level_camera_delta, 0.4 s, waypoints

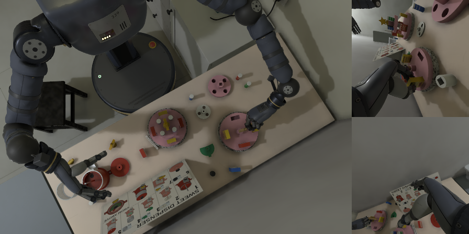R -205 790 -65, 82 54 17, 8 18 -98, 96, tips 15 -12 123, 21 106 124, 4 106 125, -13 107 122, -28 104 102. L 332 1129 106, 12 79 -60, 97 2 22, 11, tips 15 -34 124, 24 -60 126, 7 -59 125, -10 -43 56, -22 -42 51. Camera 1201, 0 99 13, 100 0 0

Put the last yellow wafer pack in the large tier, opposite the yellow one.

R500500500 L500504501500499500489t501490497i498505498m500505498r500501501l500500500
